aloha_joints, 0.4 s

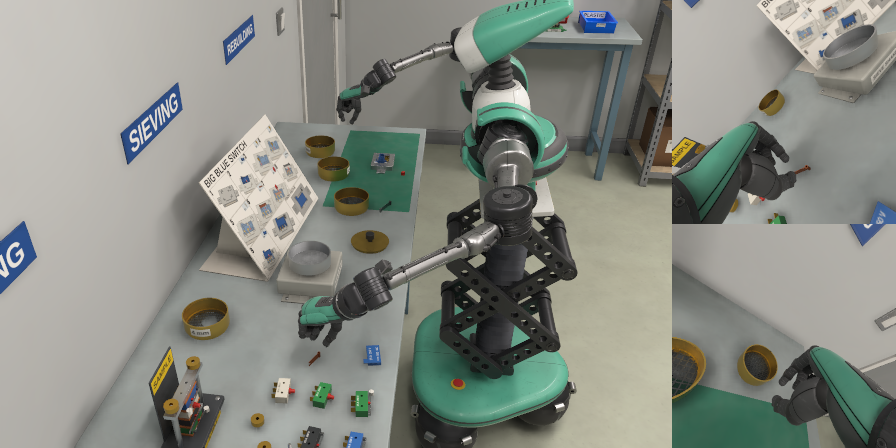R joints 129 77 -122 126 51 -71 72, 502 -318 130, 11 -11 -99, 95 -28 13, 7, tips 15 32 124, 16 63 125, 6 44 74, -10 40 66, -21 39 59. L joints 112 95 -113 59 133 -60 -68, 416 675 68, 11 -3 -99, -94 31 -11, 6, tips 15 -32 124, 15 -62 125, 6 -44 74, -10 -40 66, -21 -39 60. Torso joints 237. Base. Camera 210 1606 953, 15 -83 -54, -99 -16 -2
[1.953, 1.652, -1.969, 1.030, 2.325, -1.042, -1.184, 0.06, 0.015, -0.032, 0.124, 0.015, -0.062, 0.125, 0.006, -0.044, 0.074, -0.010, -0.040, 0.066, -0.021, -0.039, 0.060, 2.251, 1.348, -2.134, 2.202, 0.884, -1.239, 1.255, 0.07, 0.015, 0.032, 0.124, 0.016, 0.063, 0.125, 0.006, 0.044, 0.074, -0.010, 0.040, 0.066, -0.021, 0.039, 0.059, 0.237, 0.000, 0.000, 0.000]

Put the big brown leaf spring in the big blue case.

[1.862, 1.579, -2.070, 0.971, 2.529, -0.953, -1.320, 0.06, 0.015, -0.032, 0.125, 0.015, -0.062, 0.125, 0.006, -0.044, 0.074, -0.010, -0.040, 0.065, -0.021, -0.039, 0.060, 2.251, 1.349, -2.134, 2.203, 0.884, -1.240, 1.255, 0.07, 0.015, 0.032, 0.124, 0.016, 0.063, 0.125, 0.006, 0.044, 0.074, -0.010, 0.040, 0.066, -0.021, 0.039, 0.059, 0.237, 0.000, 0.000, 0.000]
